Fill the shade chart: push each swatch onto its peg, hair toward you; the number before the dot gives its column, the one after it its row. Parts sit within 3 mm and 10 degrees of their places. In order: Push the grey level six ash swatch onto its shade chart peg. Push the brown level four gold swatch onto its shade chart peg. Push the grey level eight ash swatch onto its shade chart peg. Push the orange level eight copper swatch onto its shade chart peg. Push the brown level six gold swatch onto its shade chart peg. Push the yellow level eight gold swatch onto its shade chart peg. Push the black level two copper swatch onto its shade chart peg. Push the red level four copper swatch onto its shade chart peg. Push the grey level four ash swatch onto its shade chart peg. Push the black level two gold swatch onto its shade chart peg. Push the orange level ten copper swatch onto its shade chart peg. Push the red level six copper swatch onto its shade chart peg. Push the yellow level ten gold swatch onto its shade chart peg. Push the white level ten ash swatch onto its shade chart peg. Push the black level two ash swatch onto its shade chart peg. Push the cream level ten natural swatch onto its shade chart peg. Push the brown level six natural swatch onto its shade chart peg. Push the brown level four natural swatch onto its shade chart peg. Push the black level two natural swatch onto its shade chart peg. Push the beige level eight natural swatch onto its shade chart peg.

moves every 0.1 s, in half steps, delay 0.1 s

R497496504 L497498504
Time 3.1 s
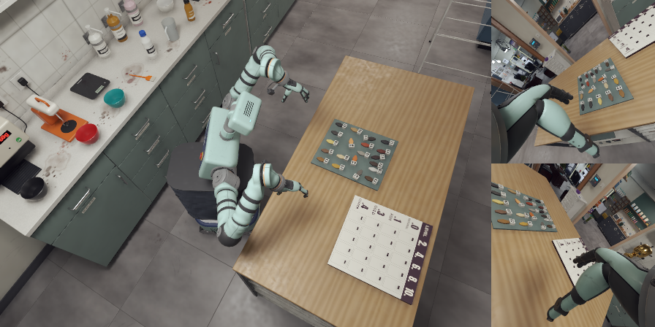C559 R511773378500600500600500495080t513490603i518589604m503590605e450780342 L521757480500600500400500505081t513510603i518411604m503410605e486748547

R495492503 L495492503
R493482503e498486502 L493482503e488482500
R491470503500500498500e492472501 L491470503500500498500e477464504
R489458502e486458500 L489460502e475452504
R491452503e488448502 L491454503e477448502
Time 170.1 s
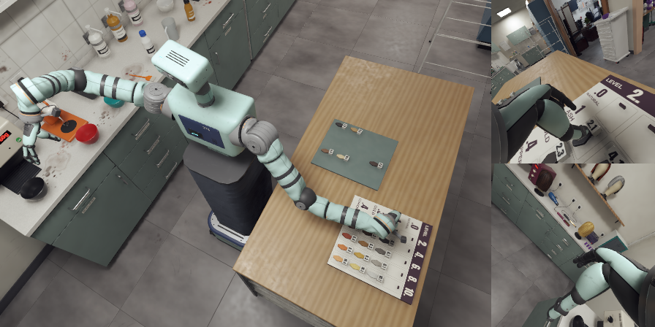C559 R307697392500600500453500412080t513490603i518589604m503590605e310696473 L614818364526596486443503418023t512485605i512436605m506464559e521787380

L454488616505550509500e450572593
L453494620507554509500e455558600
L455496620509554510500e463542601
L455498620509554510500e466532606
L454500618509554510500e469522610
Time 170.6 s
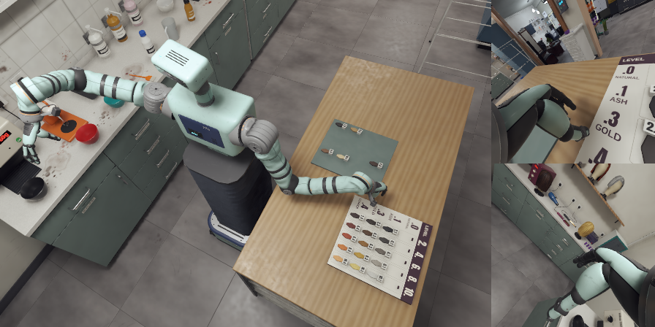C559 R307697393500600500453500412080t513490603i518589604m503590605e310696473 L601816396510598483410501455023t512486605i512436605m506464562e509802407

L454500618509552508500
L454498618509552508500
L454498618511554506500
L454498618511554506500e471490586
L454498618509552506500e479494541
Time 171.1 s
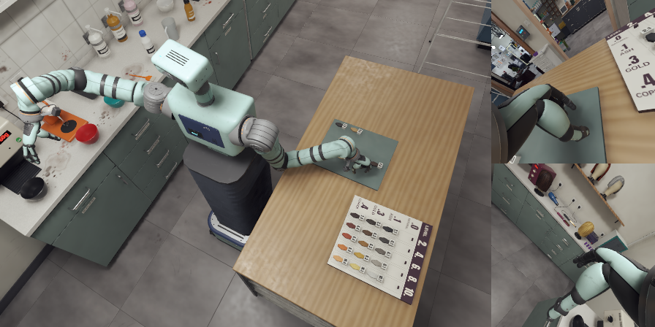C559 R307697393500600500453500412080t513490603i518589604m503590605e310696473 L589816428498600491400498504023t512486605i512436605m506464562e501802436

L454498614510552504500e491498519
L458500603510548502500e502498511
L463500589510542500500e511496508
L473498564508530501500e508494513
L483498542506518501500e508494512
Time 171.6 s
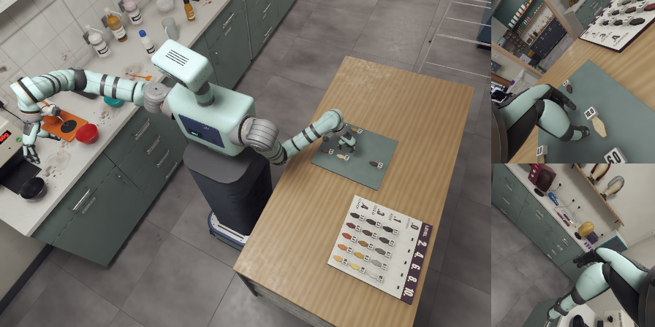C559 R307697393500600500453500412080t513490603i518589604m503590605e310696473 L578816454496600501410496544023t512486605i512436605m506464562e500801440

L492500521502508500500e508498503
hold
hold
hold
hold
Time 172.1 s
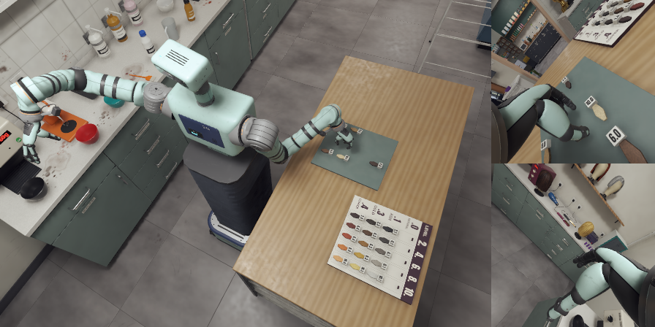C559 R307697393500600500453500412080t513490603i518589604m503590605e310696473 L577816457496600502412495547023t512486605i512436605m506464562e501801440

hold
L501500496
hold
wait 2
B502503500
B509513500
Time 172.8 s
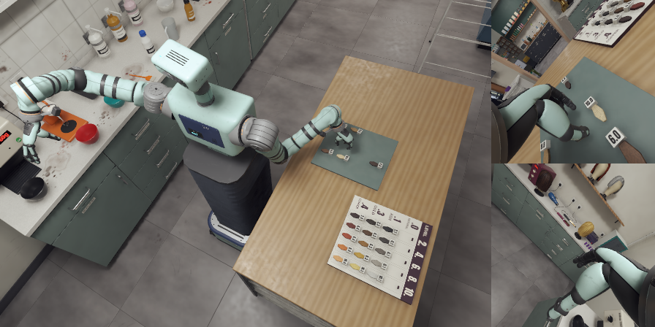C559 R307697393500600500453500412080t513490603i518589604m503590605e310696472 L577816456496600502412496547023t512486605i512436605m506464562e501801440

B515522500
B516523500
B510515500
hold
hold
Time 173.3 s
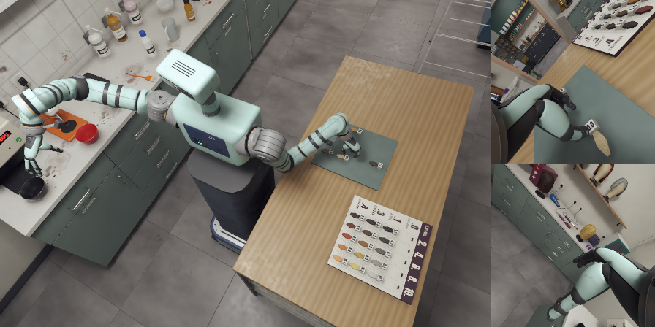C559 R315697379500600501453501412080t513490603i518589604m503590605e315696463 L584817444495600503412494547023t512486605i512436605m506464562e506801430

L490490523498502500500
hold
hold
L506502487
hold
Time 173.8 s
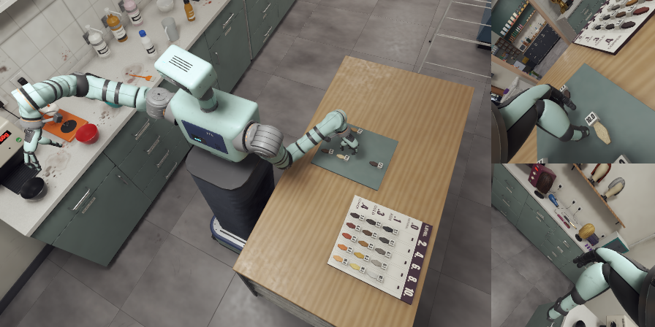C559 R312697384500600500453500412080t513490603i518589604m503590605e315696463 L582816448495600502412495547023t512486605i512436605m506464562e506801431

hold
hold
L497498506
L497504504
L500512498
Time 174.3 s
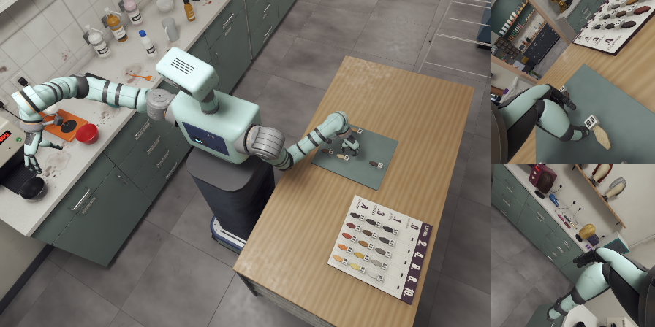C559 R312697384500600500453500412080t513490603i518589604m503590605e315696463 L582817447496600502412495547023t512486605i512436605m506464562e506801431

L503518496
L503522496
L501516496
L500510500
hold
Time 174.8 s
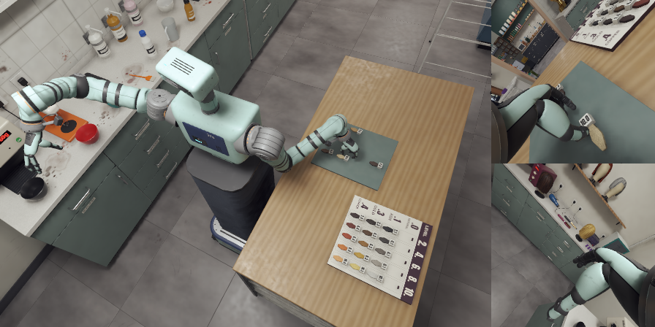C559 R312697383500600500453500412080t513490603i518589604m503590605e315696463 L582822447495600502412495547023t512486605i512436605m506464562e505802429

L500500500
hold
hold
L500508498t500497500i500503500
L500520498t500494500i500505500
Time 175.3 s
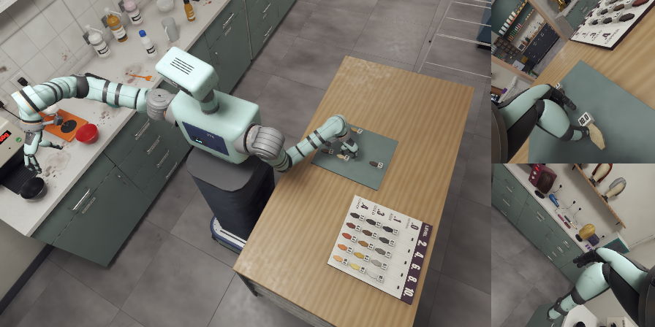C559 R312697383500600500453500412080t513490603i518589604m503590605e315696463 L582823447495600502412495547023t512485605i512436605m506464562e504802429

L500522500i500506500e500504488
L500518500t500495500i500506500
L502510498t500496500i500506500
Lt500496500i500506500
L500500500t500495500i500506500
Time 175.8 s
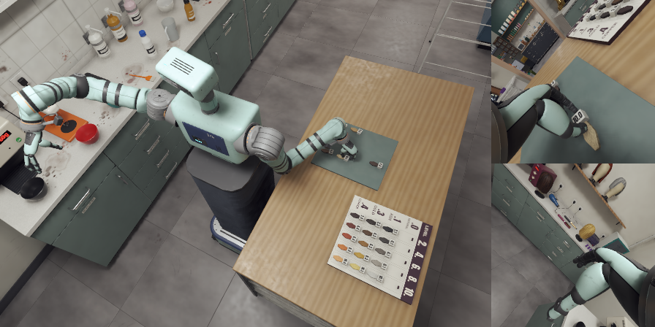C559 R312697383500600500453500412080t513490603i518589604m503590605e315696463 L582827447495600502412495547012t512479605i513445606m506464562e504803427

Lt500495500i501506500
Lt500495500i500501500
L502500498t500494499
Lt500494499
Li501508498
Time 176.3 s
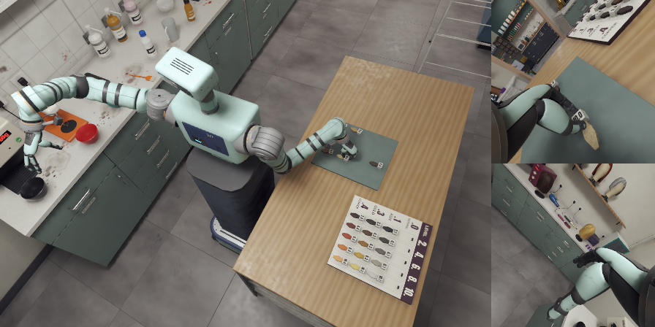C559 R312697383500600500453500412080t513490603i518589604m503590605e315696463 L582827447495600503412495547007t512475605i513447606m506464562e504803427

Lt501491497i502513496m500500498
L502494498t502488496i503517495m500500497
L500484498
L501470496t501486496i502514495m500500497
L502460488t501486496m500500497
